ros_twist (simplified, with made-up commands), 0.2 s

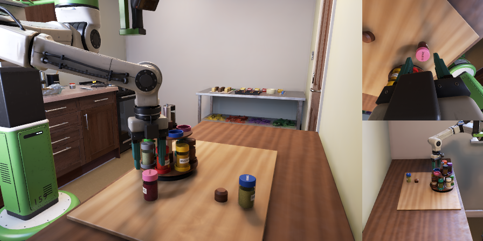R 695 -166 124, 0 0 -100, -71 -70 0, 56. Base. Camera 1017 -684 386, -39 89 -24, 92 40 -1

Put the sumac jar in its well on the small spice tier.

twist: {linear: {x: 0.000, y: 0.000, z: -0.014}, angular: {x: 0.00, y: 0.00, z: 0.00}}
gripper: {position: 0.056}
cmd_vel: {linear: {x: 0.000, y: 0.000}, angular: {z: 0.00}}
